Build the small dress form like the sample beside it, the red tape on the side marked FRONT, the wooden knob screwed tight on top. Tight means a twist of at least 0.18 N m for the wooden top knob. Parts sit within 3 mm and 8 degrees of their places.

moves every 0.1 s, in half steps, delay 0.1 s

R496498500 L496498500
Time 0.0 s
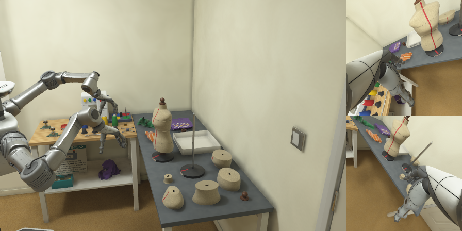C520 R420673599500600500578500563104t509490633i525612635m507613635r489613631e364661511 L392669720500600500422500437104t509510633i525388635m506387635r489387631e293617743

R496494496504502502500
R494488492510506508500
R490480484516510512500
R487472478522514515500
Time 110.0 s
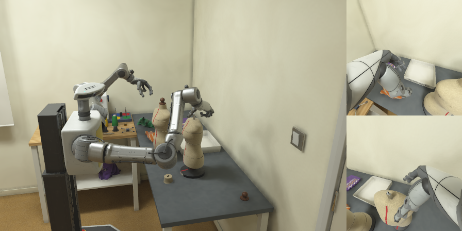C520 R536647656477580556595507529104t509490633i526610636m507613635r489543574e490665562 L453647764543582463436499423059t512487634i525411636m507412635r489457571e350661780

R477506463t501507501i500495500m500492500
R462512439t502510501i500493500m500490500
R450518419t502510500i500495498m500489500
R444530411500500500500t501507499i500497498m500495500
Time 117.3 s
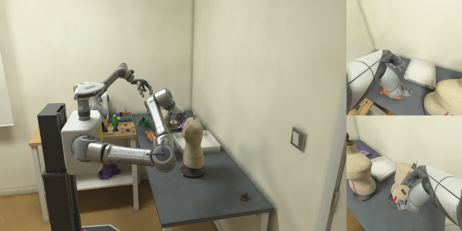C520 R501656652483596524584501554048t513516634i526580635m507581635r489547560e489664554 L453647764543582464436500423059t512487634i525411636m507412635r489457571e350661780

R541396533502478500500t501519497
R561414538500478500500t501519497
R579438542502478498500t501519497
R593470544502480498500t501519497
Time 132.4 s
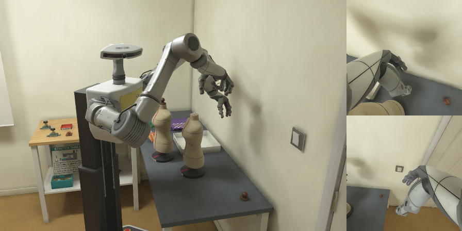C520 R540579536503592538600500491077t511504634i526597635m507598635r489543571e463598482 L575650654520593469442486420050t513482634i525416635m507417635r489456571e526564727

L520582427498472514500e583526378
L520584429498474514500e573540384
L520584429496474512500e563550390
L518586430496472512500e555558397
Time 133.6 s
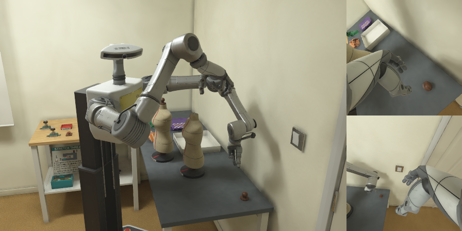C520 R539579536503592538600500491077t511504634i526597635m507598635r489543571e463598482 L588705610510595471504470405050t513482634i525416635m507417635r489456571e558599667

L519578444490472508500
L515562458490478506500
L509542470492486504500
L506520488496492500500
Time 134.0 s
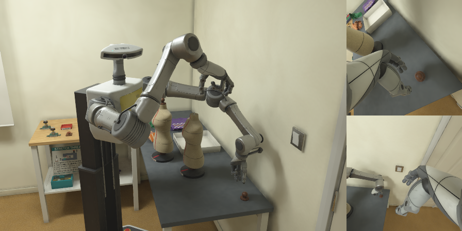C520 R540579535503592538600500491077t511504634i526597635m507598635r489543571e463597482 L591720598509594467524466409050t513482634i525416635m507417635r489456571e557618655

hold
hold
hold
L508524506
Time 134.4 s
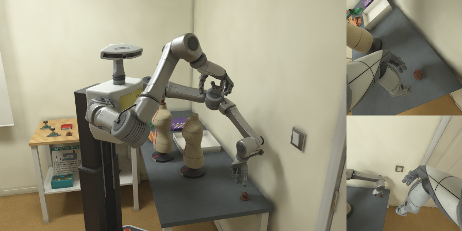C520 R539579536503592538600500491077t511504634i526597635m507598635r489543571e463597482 L592722597510594467526465410050t513482634i525416635m507417635r489456571e556622653

L516550508498502500500
L520570511
L522570511
L516560510500500498500
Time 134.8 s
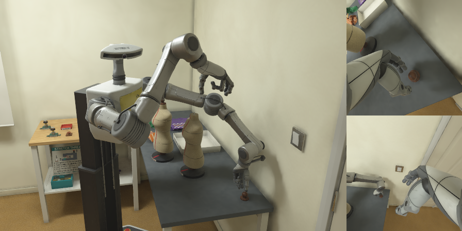C520 R540579535503592538600500491077t511504634i526597635m507598635r489543571e463598482 L595733598509594466525465410050t513482634i525416635m507417635r489456571e554629651

L510542506
L506520504
hold
hold
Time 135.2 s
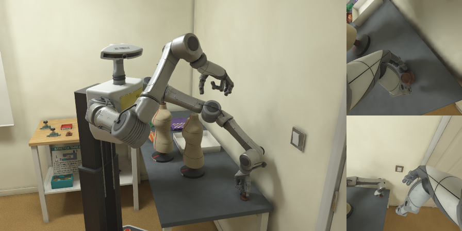C520 R539579535503592538600500491077t511504634i526597635m507598635r489543571e463597482 L598741599509594466525465410050t513482634i525416635m507417635r489456571e551639647

hold
Lt501497500i500503500m500503500
Lt501495500i500504500m500505500
Li500504500
Lt501496500i500504500m500505500
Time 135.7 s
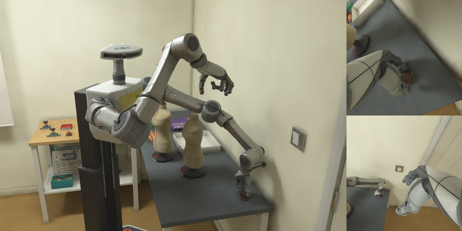C520 R539579535503592538600500491077t511504634i526597635m507598635r489543571e463598482 L598741599510594466525465410043t514479634i525419635m507420635r489456571e551639647

Lt500497500i500504500m500505500
Lt500497500i500504500m500505500
Lt500497500i500504500m500505500
Lt500497500i500504500m500505500
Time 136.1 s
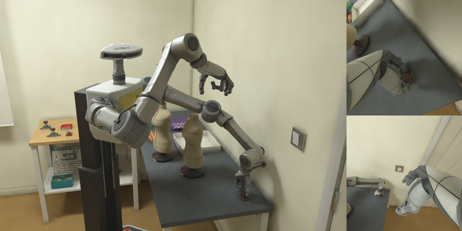C520 R539579535503592538600500491077t511504634i526597635m507598635r489543571e463598482 L598741599510594466525465410034t514475634i525424635m507426635r489456571e551639647

Lt500497500i500504500m500505500
Lt501497500i500504500m500505500
Lt500501500i500504500m500499500
Li500504500m500499500
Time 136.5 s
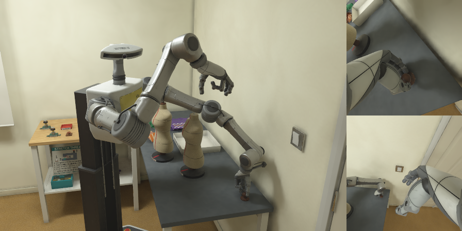C520 R539579535503592538600500491077t511504634i526597635m507598635r489543571e463598482 L598741599510594466525465410028t515474634i525429635m507431636r489456571e551639647

Li500504500
Li500504500
Li500505500
Lt500496499i500501499m500502499
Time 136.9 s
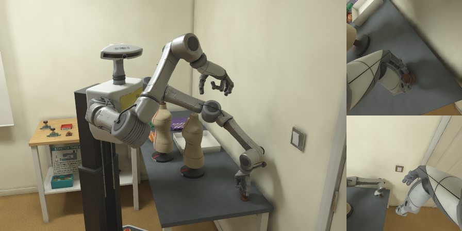C520 R539579535503592538600500491077t511504634i526597635m507598635r489543571e463598482 L598741599510594466525465410028t514475634i525433635m507429636r489456571e551639647

Lt501491499i500501499m500504499r500500497
Lt501492499
Lt500493499i499503499r500500497
Lt500493499i499504499m499504499r500500497
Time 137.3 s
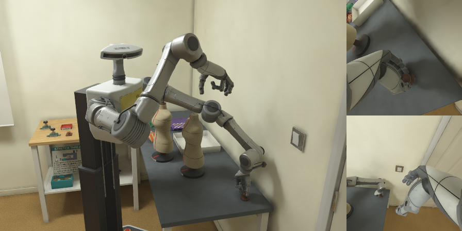C520 R539579535503592538600500491077t511504634i526597635m507598635r489543571e463598482 L598741599510594466525465410025t515473634i526433635m507431635r489456569e551639647

Lt500491498i499505499m499505498r500500497
Lt500491498r500500497
Lt501490498i499506499m500505498r500499497
Rt500498500i500503500 Lt500490498r500499497
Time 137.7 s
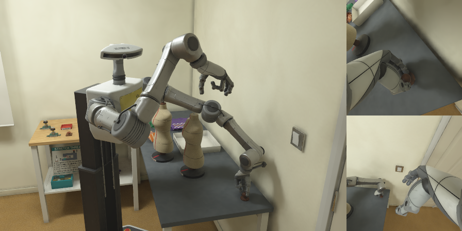C520 R539579535503592538600500491077t511504634i526597635m507598635r489543571e463598482 L598741599510594466525465410024t515473634i525433635m506431635r489456565e551639647

Rt498488499i500515496m500508498r500500506 Lt500490498r500499497
Rt496474494i499528489m500520493r498512531 Lt500490498r500499497
Rt496464485i499534482m500536483r497552549 Lt500490498
Rt497469482i499529482m499534481r497586534 Lt500490498r500499499
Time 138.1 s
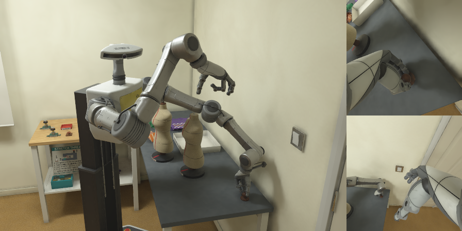C520 R539579535503592538600500491104t508485631i525619628m507612631r488548593e463598482 L598740599510594466525465410024t515473634i525434636m507431635r489455561e551639647

Ri500518487m499521487r498580507 Lt500490498r500499499
Rm500510492r503544490 Lt500490498
Rm500504496r503517492 Lt500490498
Rr503510494 Lt500490498
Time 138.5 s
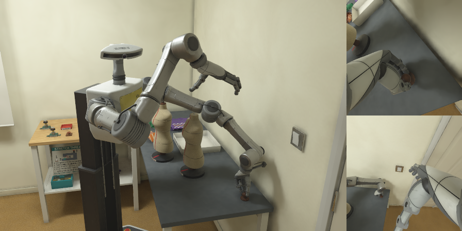C520 R539579535503592538600500491104t506462617i525642612m507641614r487635613e463598482 L598740599510594466525465410024t515473634i525434636m507431635r489454560e551639647

Lt500490498
Rt500501500i500495504m500496504r500497503 L496484504t500490498
Rt501505503i500492507m500492507r500491508 L494458506500496500500t500490498
Rt501508507i500489510m500490510r500488511 L490434516500488500500t500490498
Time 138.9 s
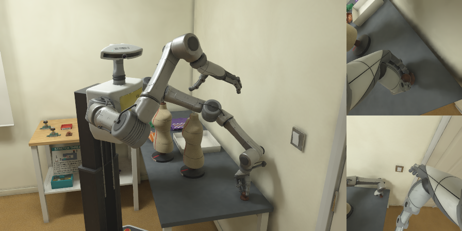C520 R539579535503592538600500491104t506461615i525640614m506640614r489640612e463598482 L598739599510594466525465410024t515473634i525434636m507432635r489454560e552638647

Rt501510510i500489510m500489510r500489510 L483424530500476500500t500489498
Rt501512508i500489509m500489509r500489508 L477426543500466500500t500487497i499506498m500506498e521436551
Rt501511505i500491506m500489508r500494504 L475432549498462502500t500486497i499507498e517442556
Rt501510503i500494504m500495504r500494504 L475438549500460502500t500485497m500507498
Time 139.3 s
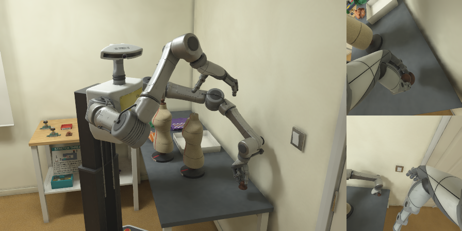C520 R539579536503592538600500491104t507474626i525626627m506627627r489625624e463598482 L595724605517593468541464416024t515473634i525434635m507432635r489454560e557624657

Rt500505503i500499501m500500499 L473442549500460502500t500485497
Rt499496498i500497501m500499499 L473444547500460502500t500486497
Rt499492496i500498501m500498501r500499500 L475444545500460502500t499486496
Rt500498498m500497503 L477448543500460502500t499486496
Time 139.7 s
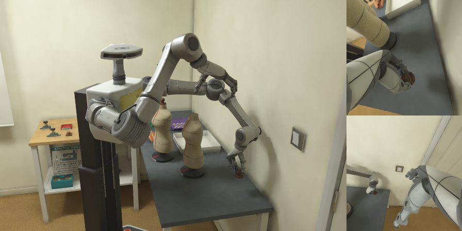C520 R539579536503592538600500491104t507478628i525621629m506623628r489621627e463598482 L590713615525593474563464431024t515473634i525434636m507432635r489454560e558613670

Rt500503500 L477448539500460502500t499486496
Rt501505501 L477450539500460502500t499486496
Rt500502501 L477450539500460502500t499486496
R500510510504498500500t500505502i500496502m500498500 L479450539500460500500t499486496
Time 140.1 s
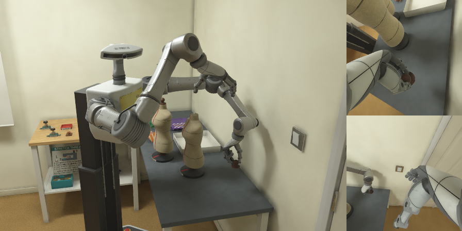C520 R539579536503592538600500491104t508480627i525621630m506621631r489621627e463598482 L586703623531593481580464452024t515473634i525434636m507432635r489454560e558605681

R505532524510496500500t500501501i500499501m500500499 L479452537500460500500t499486497
R509558540516494500500t500501501m500501500 L479454533500462502500t499486497
R511578554520494497500i500502499m500501500 L481456530500462502500t499486497
R514588562524492497500 L481458528500460502500t499485497
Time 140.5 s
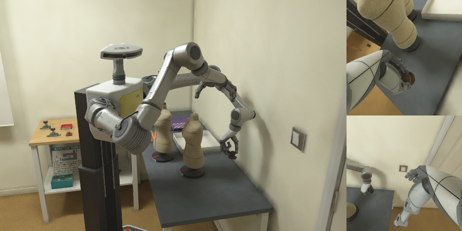C520 R541587542502589545600500494104t508482629i525620631m506621631r489621627e464604481 L582693631535593490590464476024t515473634i525434636m507432635r489454560e556598692

R512592564526490499500 L481458530500460500500t499485497
R510592566528490499500 L481456528500462500500t499486496e485472534
R508592568526492499500 L481458528500462502500t498490497i499505498m500504498e485472530
R506592568526492499500 L483460526500460502500t499489497m500505498
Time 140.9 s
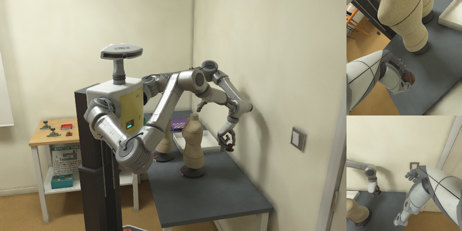C520 R544606556500579561600500501104t508482629i525621630m506621631r489621627e465623482 L579684637536593500593464502024t515473634i525434636m507432635r489454560e552593701

R504590570526492501500 L485462524500460500500t498489498
R504590570526492501500 L485464522500462500500t499487497
R502590572524492501500 L485464520500462500500t499486497i499506498m499506498
R500590572524492501500 L485466520500460502500t499485497
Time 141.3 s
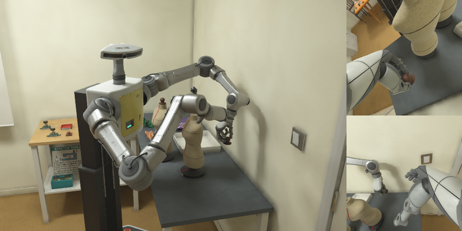C520 R545625570495567574600500507104t508482629i525621630m506621631r489621627e465643488 L576677642534593510589464528024t515473634i525434635m507432635r489454560e548587709

R498588572524494501500 L485466520500460502500t499485497
R496586574522494503500 L484466518500462500500t499486496
R496586576522492503500 L484468516500462500500t499486496i499507498
R494586576522492501500e484590566 L486470514500460500500t498486496
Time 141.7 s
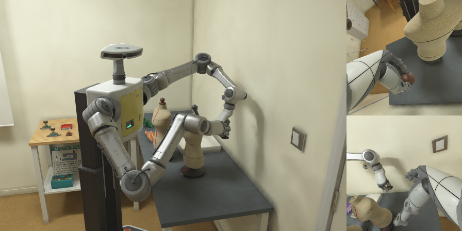C520 R545642586490554583599500512104t508482629i525621630m506621631r489621627e463663497 L573670647530593519578464552023t515472634i525434635m506432635r489454560e543584716

R494586576522494501500 L486472514500460500500t498486497
R492584576522494503500 L488472512500462500500t498486497
R490584576522494503500 L488472512500462500500t498486497
R488582578522494503500 L488472510500462502500t498486497
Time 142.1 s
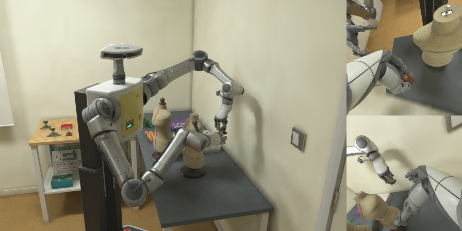C520 R544660603484540590598500517104t508482629i525621630m506621631r489621627e459680511 L570665650523594527560465571023t515473634i525434635m506432635r489454560e539580721

R488582578520494503500 L486474510500460502500t498486497
R488582580520494505500 L488474508500460500500t498486496e484484510
R488582580520494505500 L490478506502460500500t498486496
R486580580518494506500 L490478504500462500500t498486496
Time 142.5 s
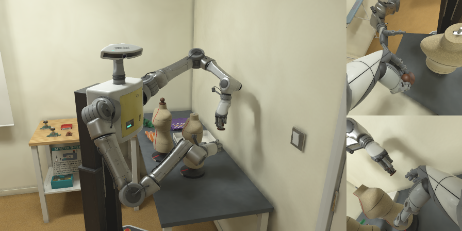C520 R542677620478525594597500522104t508482629i525621630m506621631r489621627e454692524 L568660652514594532538465586023t515472634i526434635m506432635r489454560e534578726

R484578578518494504500 L490480504500462500500t498486497
R482574582518496504500e501516544 L484470508500464500500t498486497
R480568587516496504500e505512544 L472452513500468500500t497486497
R478552589510496504500e505514554 L454436519500476500500t497486496
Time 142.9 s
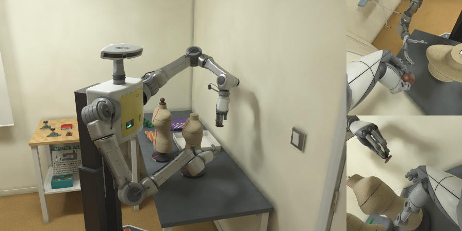C520 R539692637474511596596500527104t508482629i525621630m506621631r489621627e452698536 L566655654505594535514465593023t515472634i526434635m506432635r489454560e530575729

R474530591506498502500e500516564 L435426528t497486496
R472514585 L421426534500496500500t497486496
R474506573 L415438540t497486497
R479502559 L423456538t497486497
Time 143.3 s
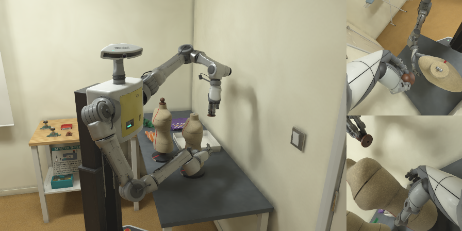C520 R534698655472507596596500528104t508482629i525621630m506621631r489621627e452701548 L552641660502594535506465594023t515472634i526434635m506432635r489454560e519573739

R485502548 L441472530t497486497
R489502534 L462484517t497486496
R494500514 L482492506t497486496
Lt496488497i499506498m501505498
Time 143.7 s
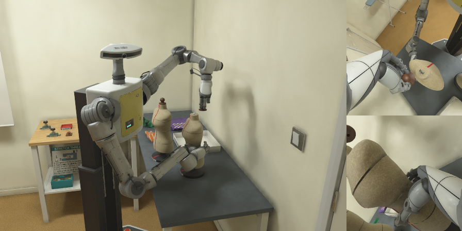C520 R532699665472507596596500528104t508482629i525621630m506621631r489621627e451703556 L542636666502594535506465594023t515473634i525434635m506432635r489454560e510576748

Lt496491498i499505499m501504498
L496498498502500500500t496490498
L496498500t496490498
Lt496490498
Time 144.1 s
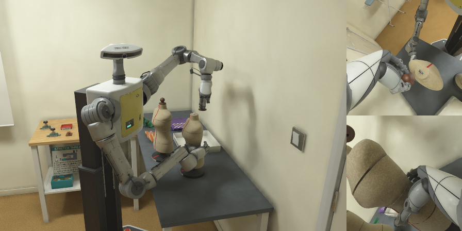C520 R532699664472507596596500528104t508482629i525621630m506621631r489621627e451703556 L542636666502593535506464593024t515473634i525434635m507432635r489454560e510576748

Lt496490498
Lt496489497i499504498
L496498496t496489497
L496498494t496489497
L496498496t496490498
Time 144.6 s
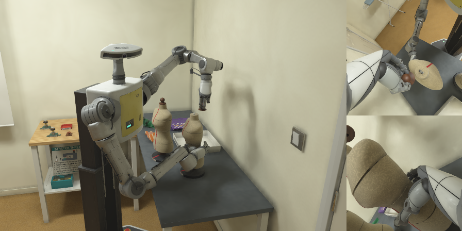C520 R532699665472507596596500528104t508482629i525621630m506621631r489621627e450703556 L542636666502593536506464593024t515473634i525434635m508432635r489454560e510576748

L496498498t496490498
Lt496490498
L494498500t496490497
L480502501t496490497
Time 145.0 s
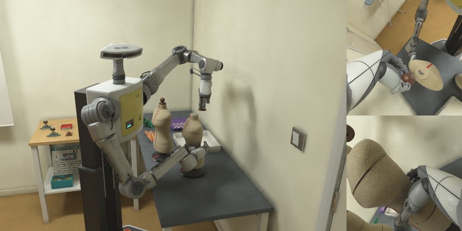C520 R532699664472507596596500528104t508482629i525621630m506621631r489621627e450703556 L542636666502593536506464593024t515473634i525434635m508432635r489454560e510576747

L462504501504500500500t496490497
L450506503504500498500t496490498
L450506503504502498500t496489498
L460508503504502500500t496487497i499505499m499505499
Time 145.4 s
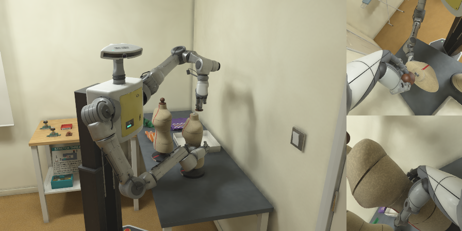C520 R532699664472507596596500528104t508482629i525621630m506621631r489621627e450703556 L536637666502593537506463593024t515473634i525434635m508432635r489454560e508576749

L472510501t496486497i499506499
R498498500 L486508498t496488497i499505499
Lt496490498
Lt496491498m500505498
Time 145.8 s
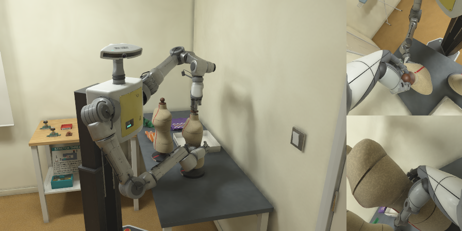C520 R532699665472507596596500528104t508482629i525621630m506621631r489621627e451703556 L530639667503592539507461592024t515472634i525434635m507432635r489454560e507577750

Lt496490498
L496498500t496490497m500504498
L496500500500498500500t496490497
L496502500t496490498i500504499
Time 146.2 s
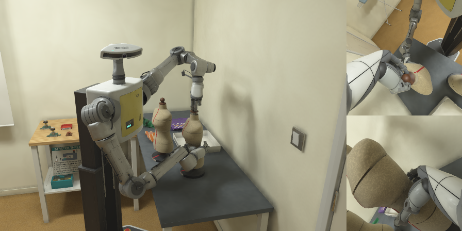C520 R532699665472507596596500528104t508482629i525621630m506621631r489621627e450703556 L530639667503592539507461592024t515473634i525434635m507432635r489454560e507577750

L496504498t496490498
L496506498502500498500t496490498
L498508498t496490498
L498508498t496490498
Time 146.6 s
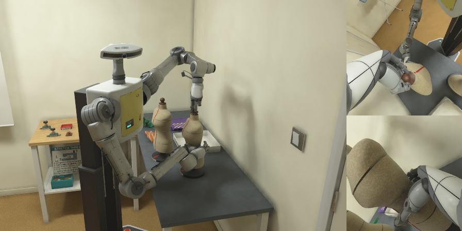C520 R532699665472507596596500528104t508482629i525621630m506621631r489621627e450703556 L530640667503592539506461592024t515473634i526434635m507432635r489454560e507577750

L498508498t496490498
L496508500t496490498
L496508500t496490498
L496498498t496490497i499506498
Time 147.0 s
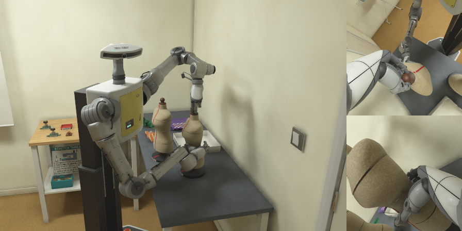C520 R532699665472507596596500528104t508482629i525621630m506621631r489621627e450703556 L530642667503592540506460592024t515472634i526433636m507432635r489454560e507577750

Lt496488497m500505499
Lt496488496
Lt496488497
Lt496488497m500505498
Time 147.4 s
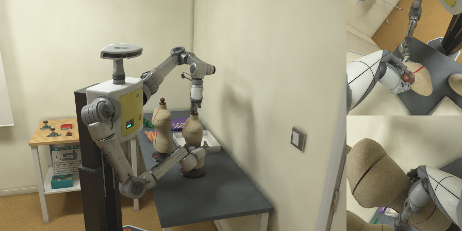C520 R532699665472507596596500528104t508482629i525621630m506621631r489621627e450703556 L530642667503592540506460592023t515472634i526434635m507432635r489454560e507577750

Lt496488497
Rt500501500i500499500 Lt496489497
Rt501505502i500496502m500496502r500497502 L496496500500518500500t496486497i498507498m500506498
Rt501508504i500493504m500493504r500493504 L494496500500548500500t496485496
Rt501510504i500490505m500490504r500491504 L490498502500578500500t496483496i498508497m500507497
Rt501510503i500489503m500489502r500490503 L490498504500600500500t496482495i498510496m500509496
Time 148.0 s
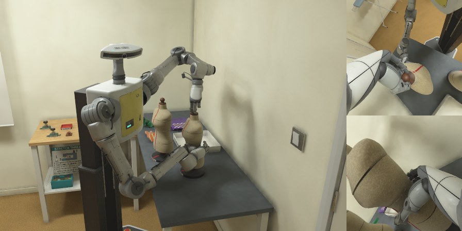C520 R532699665472507596596500528104t508486631i525617632m506617633r489618629e450703556 L530642667509592539519460590023t515472634i526433636m507432635r489454560e508577749

Rt501508501i500489501m500489501r500489501 L490498506500610500500t497479494i498511496m499510496
Ri500494500m500494500r500490500 L490498506500614500500t497479493i498512496
Rt500496499i500495500m500494500r500495500 L492498508500616500500t497479493e518488482
Rt499495499m500499500r500499500 L494498508502616500500t497479493
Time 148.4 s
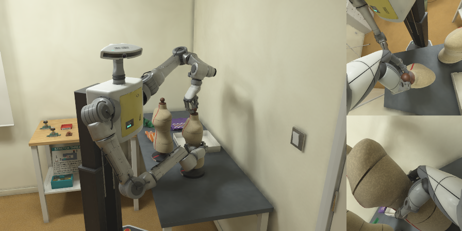C520 R532699665472507596596500528092t510496633i525604635m506604635r489605631e450703556 L530642668533592522575460553022t515471634i525434635m507432635r489454560e511577747

Rt499506501i500492501m500497500r500497501 L496496508502614500500t497479494m500510496
Rt499517502i499488501m500495500r500496501 L500496508502614500500t496479494
Rt499519502i499487501m500494500 L502498508502616500500t496479494
Rt500521503i499482500m500489500 L502498508502616500500t496479494
